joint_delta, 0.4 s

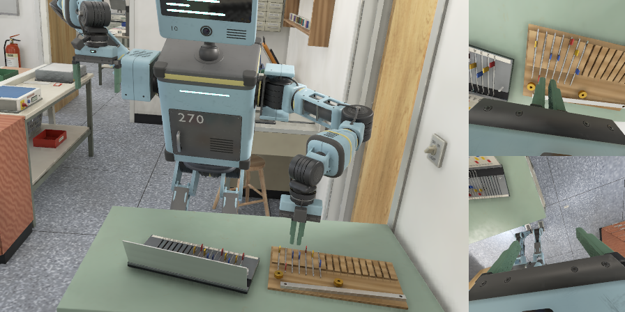R joints 19 134 33 117 137 -86 42, 365 -293 1171, 0 0 -100, 0 -100 0, 110. L joints 112 52 -99 88 -92 77 -146, 552 337 842, 1 -1 -100, 6 100 -1, 8. Torso joints 409. Base. Camera 1640 227 1477, -93 -7 -35, -10 99 8

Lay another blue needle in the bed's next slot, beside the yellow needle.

L469551505436501477404501
